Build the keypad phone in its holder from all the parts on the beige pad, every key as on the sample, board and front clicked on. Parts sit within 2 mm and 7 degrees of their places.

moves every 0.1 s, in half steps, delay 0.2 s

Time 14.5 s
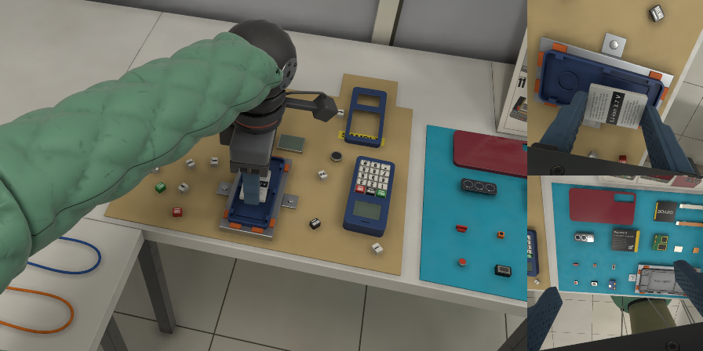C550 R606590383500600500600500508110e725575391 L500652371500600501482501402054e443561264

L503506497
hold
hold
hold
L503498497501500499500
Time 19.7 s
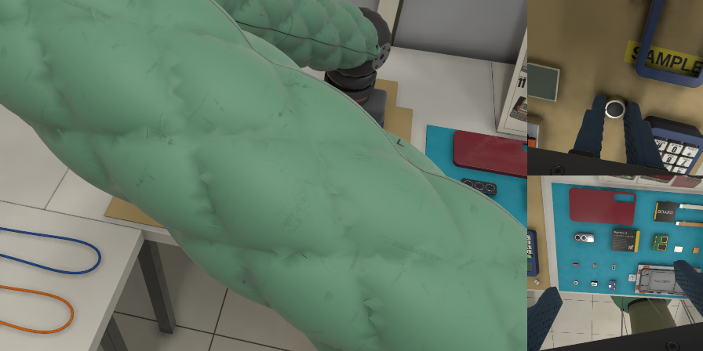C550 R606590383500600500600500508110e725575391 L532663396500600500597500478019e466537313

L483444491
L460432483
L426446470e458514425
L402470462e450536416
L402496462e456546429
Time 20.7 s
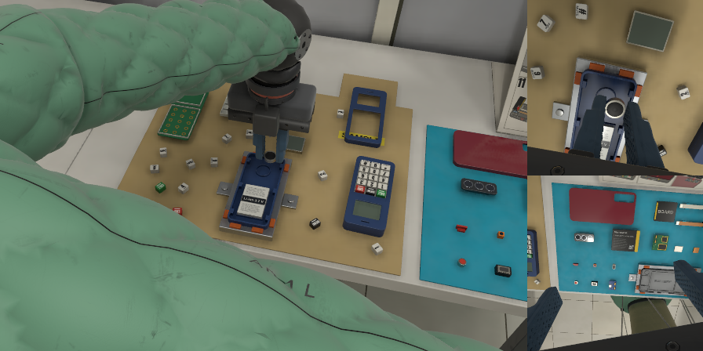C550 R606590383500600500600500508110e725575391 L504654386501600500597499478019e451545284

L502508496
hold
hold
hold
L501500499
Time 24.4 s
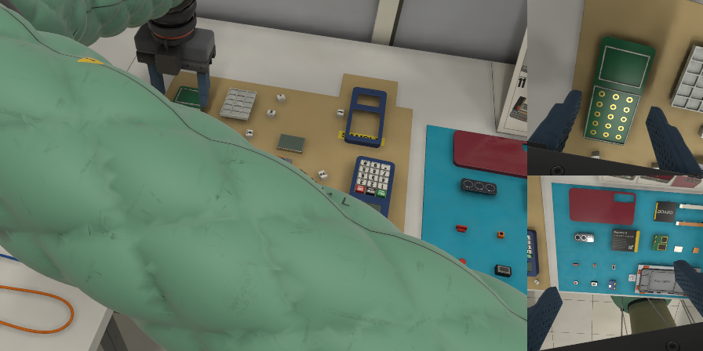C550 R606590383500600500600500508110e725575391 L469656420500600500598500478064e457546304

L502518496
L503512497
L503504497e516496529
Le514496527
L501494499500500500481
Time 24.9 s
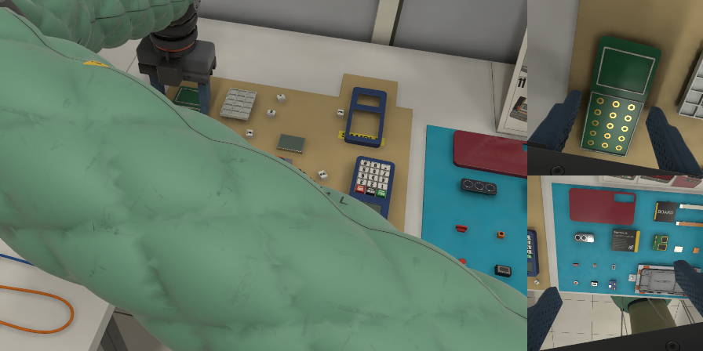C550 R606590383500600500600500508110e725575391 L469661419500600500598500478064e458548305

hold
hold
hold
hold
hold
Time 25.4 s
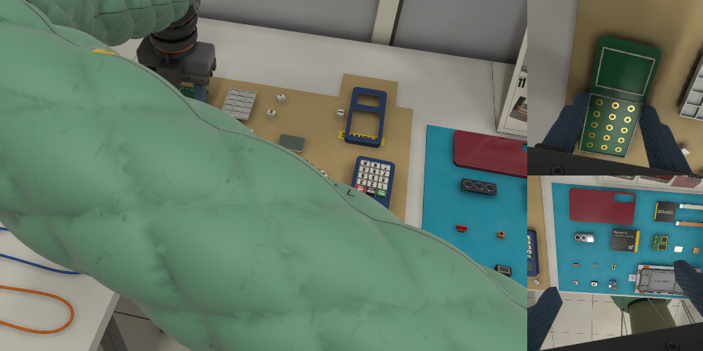C550 R606590383500600500600500508110e725575391 L469661419500600500598500478051e458547306

L503494497501500501494
L503482497
L503468494
L513450482
L525438466
L544450438
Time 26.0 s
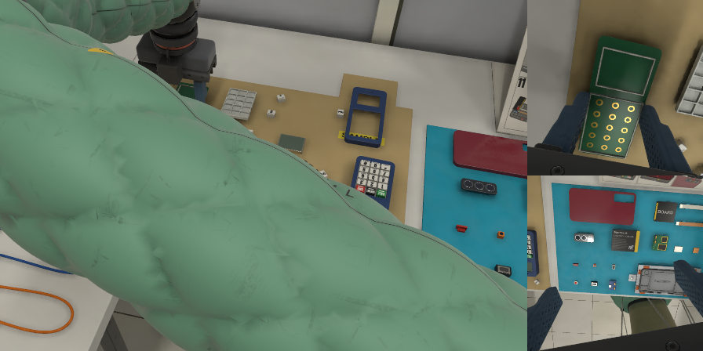C550 R606590383500600500600500508110e725575391 L469659419500600501598500478050e458545305

L560472415
L568490405
L570496402
L570498402497500500500
L566498409
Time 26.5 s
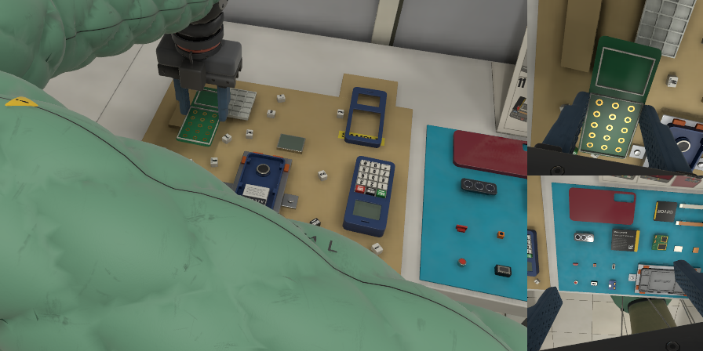C550 R606590382500600500600500508110e725575391 L481649403499600501598501478050e453542289

L561500416
L550506430
L536520448
L523528468
L512528484e499510514
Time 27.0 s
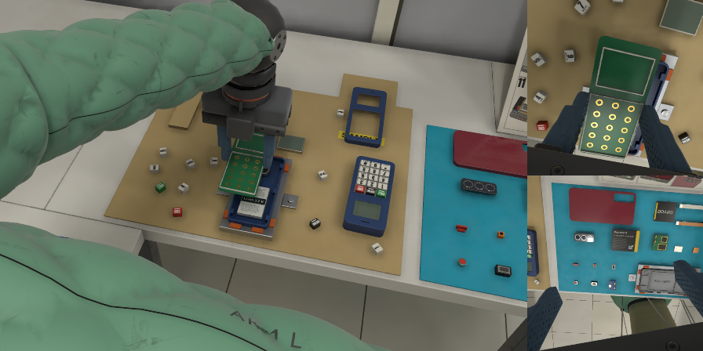C550 R606590383500600500600500508110e725575391 L498650380499600501598501479050e448546274

L505516493
L502506496
hold
hold
hold
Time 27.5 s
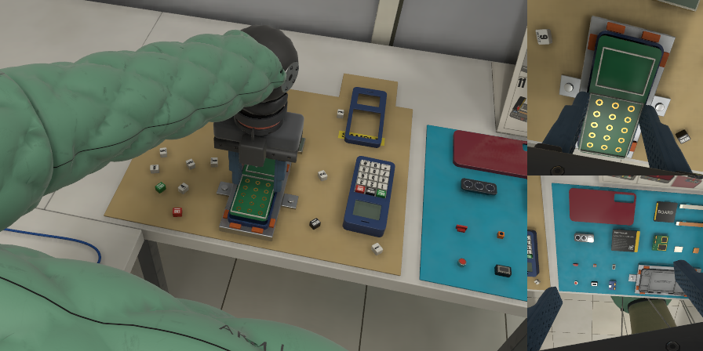C550 R606590383500600500600500508110e725575391 L500657376500600500598500478050e447549274

L501500499500500497500
L501502499
L501504499500500497500
L501502499
L501502499
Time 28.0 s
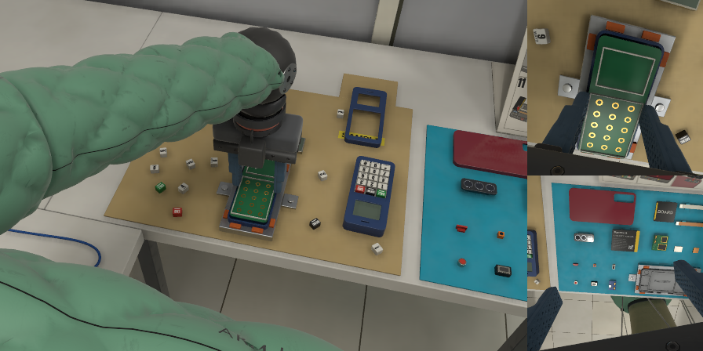C550 R606590383500600500600500508110e725575391 L501657376501600500598499479050e447550273

L501504499
hold
hold
L501498499
L501494499500500500500
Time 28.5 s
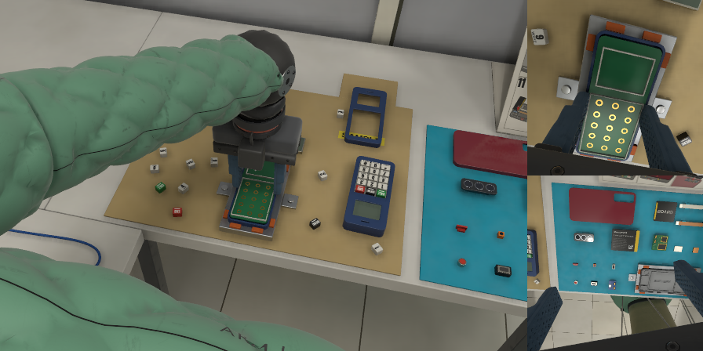C550 R606590383500600500600500508110e725575391 L501658376501600500598499478050e447550274

hold
L501492499
hold
hold
L501494499501500501515
L501494499501500501507
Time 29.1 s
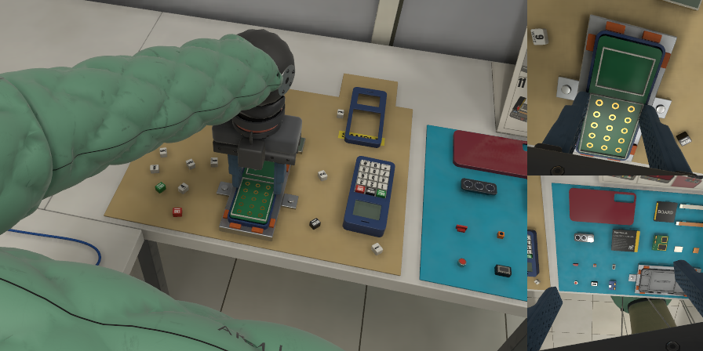C550 R606590383500600500600500508110e725575391 L501658376502600500598498479050e447550274

hold
hold
L503490497
L502480496
L507470507
L516464526
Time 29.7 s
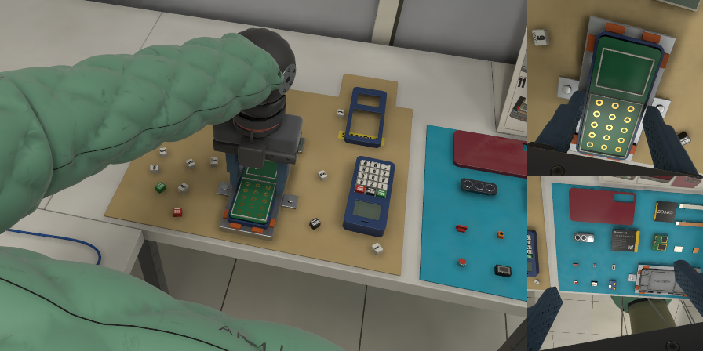C550 R606590383500600500600500508110e725575391 L501657376501600500598499478057e447549274

L528470551499502501495
L541484574
L548494584501502501500
L546500580
L536508562
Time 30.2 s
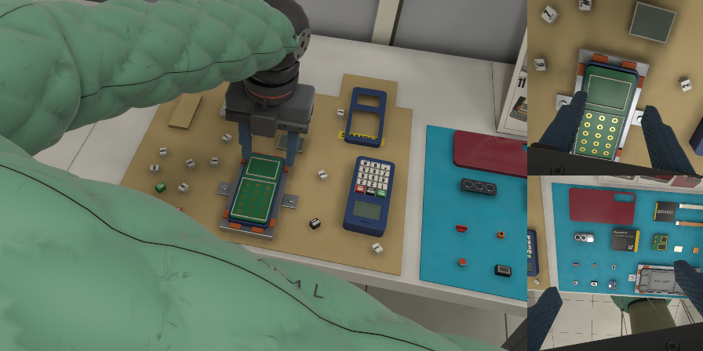C550 R606590383500600500600500508110e725575391 L506651387501600499597499478052e453540286

L526516546
L516522526
L508518512
L503510500
hold
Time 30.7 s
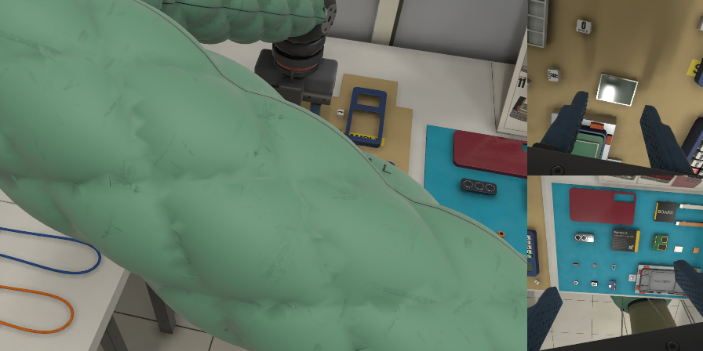C550 R606590383500600500600500508110e724574392 L514655402500600500597500477052e462535305

hold
hold
L501508499
L501518499
L501522499
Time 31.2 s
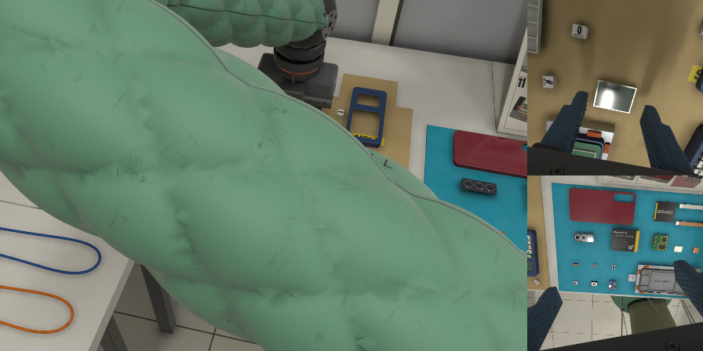C550 R606590383500600500600500508110e725575391 L514657403500600500597500477052e462536306

L501520499
L501512499
L501504499
L503500497
hold
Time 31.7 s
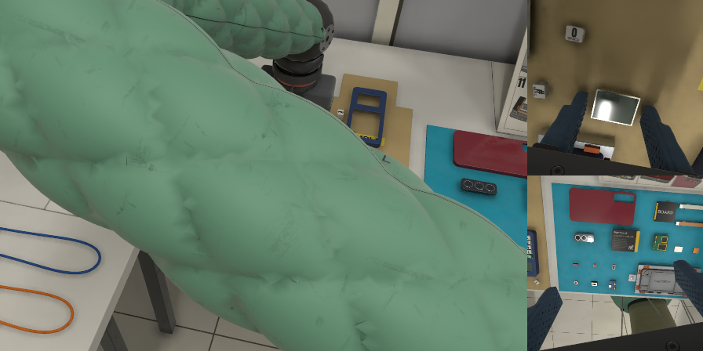C550 R606590383500600500600500508110e725575391 L514662403500600500597500477052e463538309

hold
L500496497499500501487
hold
L501496499
hold
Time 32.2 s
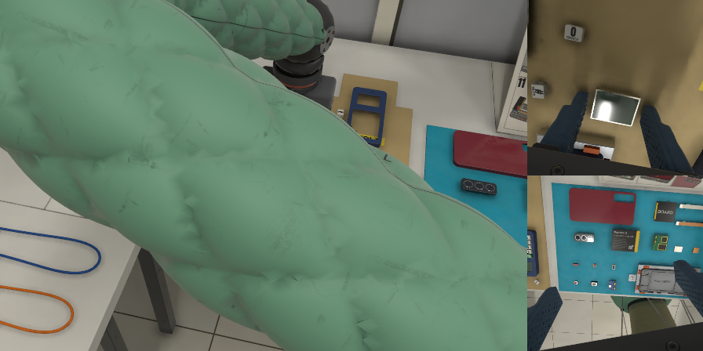C550 R606590383500600500600500508110e725575391 L514663403500600500597500477044e463538309

L501494499
L501486499
L502472496500500500497
L496452490
L490438480e486496470
L476444457
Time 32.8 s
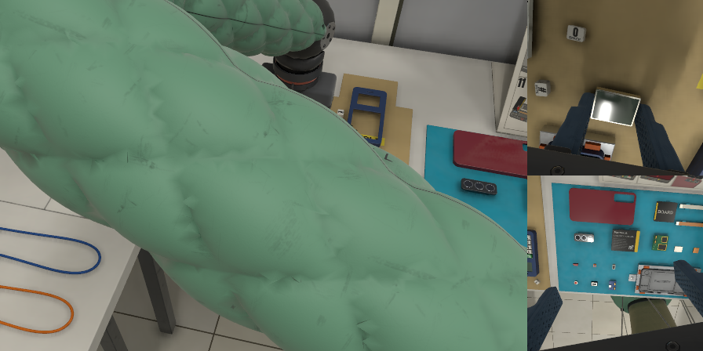C550 R606590383500600500600500508110e725575391 L514660403500600500597500477041e463537308

L461460438
L457484433
L461500440
L473518456500498500500
L487526474
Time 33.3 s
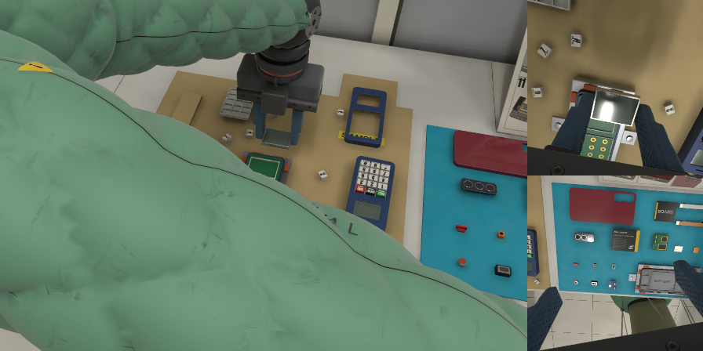C550 R606590382500600500600500508110e725575391 L507650391500600500597500477041e455538290

L496522487
L500514494
hold
hold
hold
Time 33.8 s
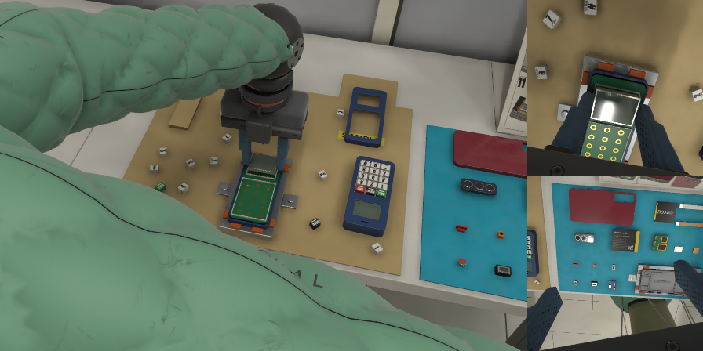C550 R606590383500600500600500508110e725575391 L503656385500600500598500478041e451543284

hold
L501500499
L501504499499500501500
L501504499
L501502499
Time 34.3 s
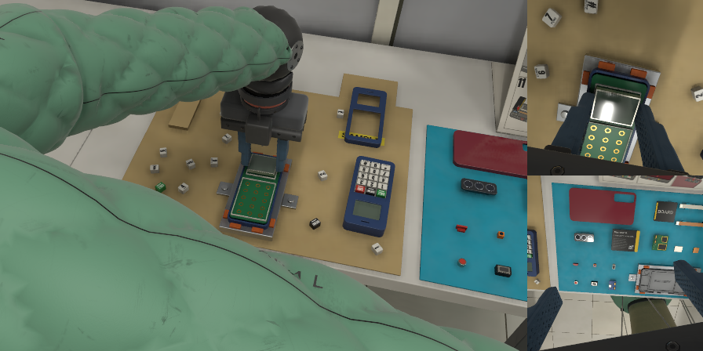C550 R606590383500600500600500508110e725575391 L503656385500600500598500478041e451543284

hold
hold
L500496497491500502500
L502492496484500504500
L504490499487500504500
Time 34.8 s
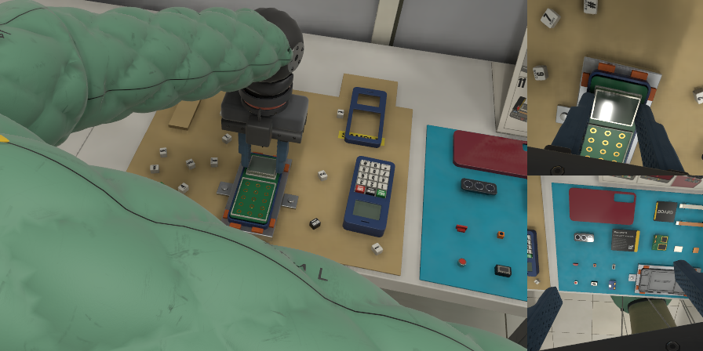C550 R606590383500600500600500508110e725575391 L502657385500600499598500478041e452542285

L501494499
L500498497
L500502494
hold
L501500499
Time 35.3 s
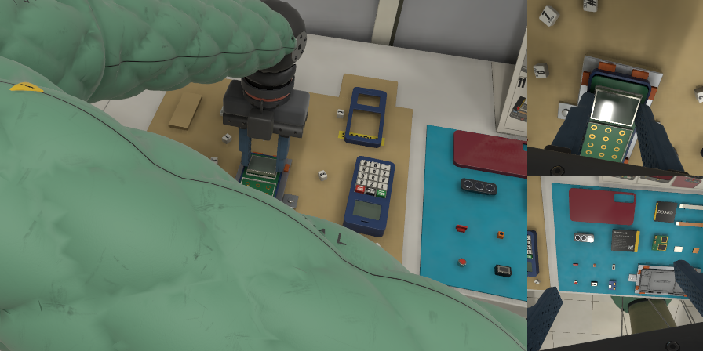C550 R606590383500600500600500508110e725575391 L502657385498600491598500478041e454539290

hold
hold
L501498499500500500504
hold
hold
hold
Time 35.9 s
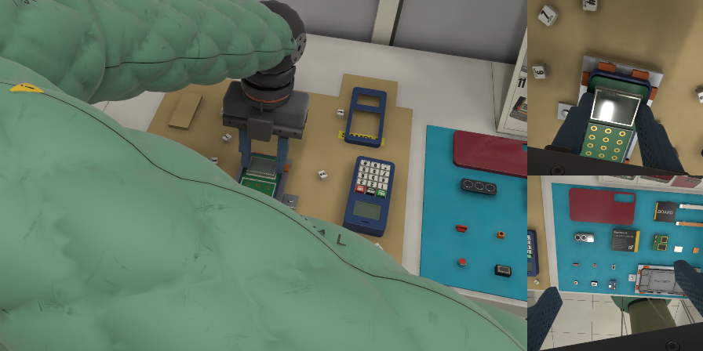C550 R606590383500600500600500508110e725575391 L502657385498600491598500478041e454540290

L503494497
L503482497
L500470503
L493466531503500500500
L485472563506500500513
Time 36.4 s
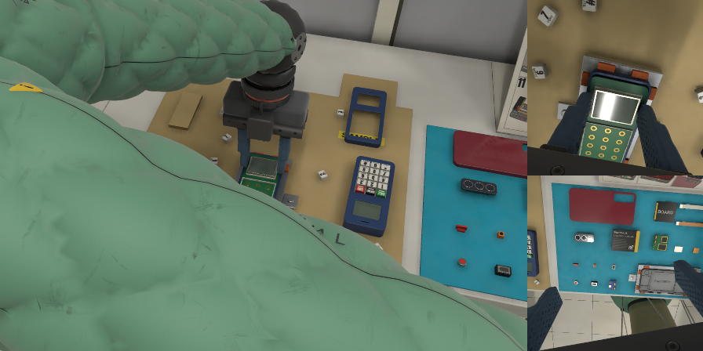C550 R606590383500600500600500508110e725575391 L503656385498600491598500478045e454539290

L478482594507500499500
L473492609507500499500
L473496612507500499500
L474498605507500499500
L480502584507500499500
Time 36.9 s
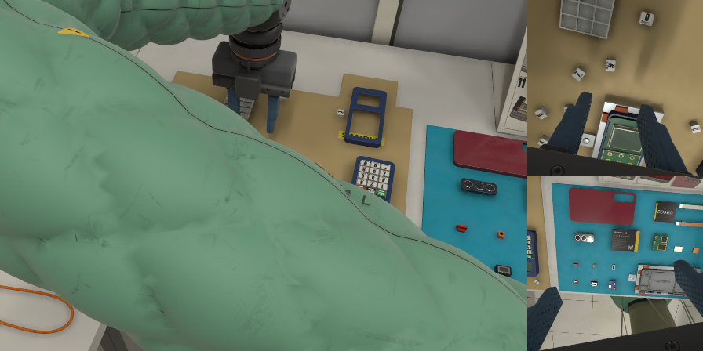C550 R606590383500600500600500508110e725575391 L498651403499600495598500478045e459537300

L485508563
L491512535504500499500
L498514513
L500508500
L501500499501500501500
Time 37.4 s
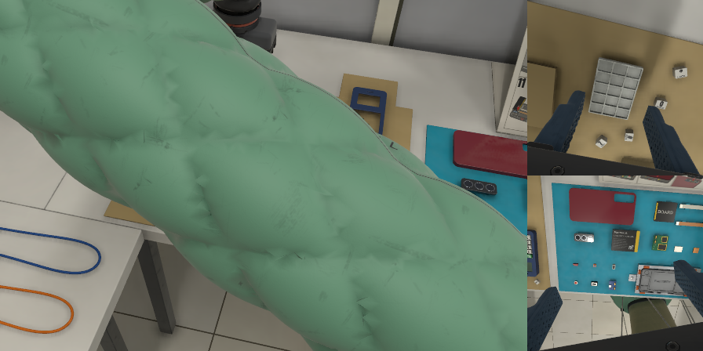C550 R606590383500600500600500508110e725574391 L492654424500600499598500478058e465539314

hold
hold
L500506497
L500516497
L502522496
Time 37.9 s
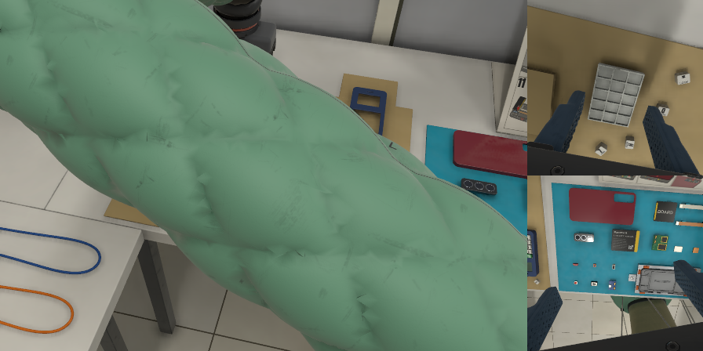C550 R606590383500600500600500508110e725574391 L492655424500600500598500478058e465540315

L503520497
L501512499
L501504499
hold
L503498497500500500487
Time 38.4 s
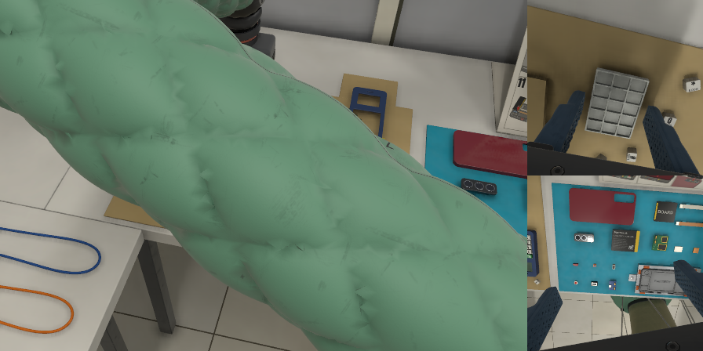C550 R606590383500600500600500508110e725574391 L492661424500600500598500478058e466542316

hold
hold
hold
L500494497
L500482497
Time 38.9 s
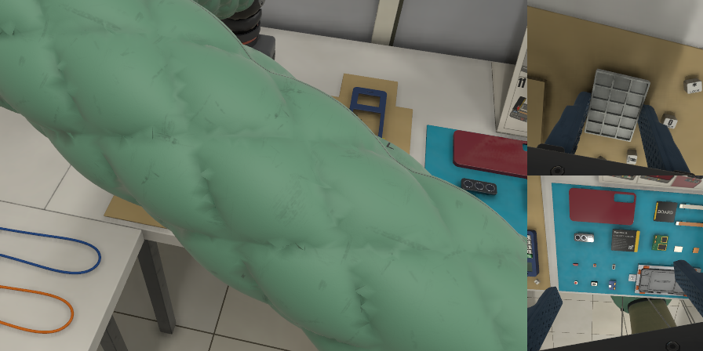C550 R606590383500600500600500508110e725574391 L492661424500600500598500478048e466542317

L503468494500500500497
L507450478
L507438455
L510450423
L514472394e462504426
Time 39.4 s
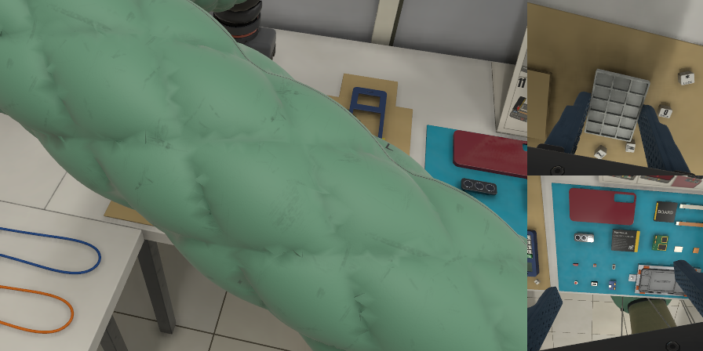C550 R606590383500600500600500508110e725574391 L492656423500600500598500478048e465540313

L515492383e459516421
L515496380e459524418
L516498382e462532418
L516498385
L514500397
